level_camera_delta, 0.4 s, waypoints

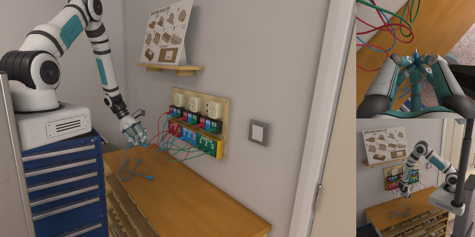R -177 404 1028, 53 83 -16, -81 43 -41, 16, tips 0 -18 147, 18 -6 147, 7 6 144, 12 -17 93, -6 -4 143. Camera 593, 0 26 97, 100 -2 0

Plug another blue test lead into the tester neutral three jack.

R493452501500494507498t500500500i500500500m488491490r500500500l514509489
